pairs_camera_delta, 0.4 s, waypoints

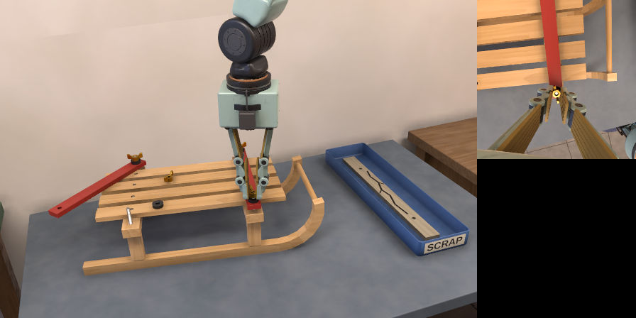R 32 63 1088, 4 88 48, 99 2 -12, 17. Base. Camera 764, -5 -88 -47

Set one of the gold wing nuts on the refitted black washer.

position x=+0 y=+1 z=+1 rotation rx=+1.7 ry=+34.3 rz=+18.4 grip=-2 | base forward=+0 left=+0 turn_left=+0.0
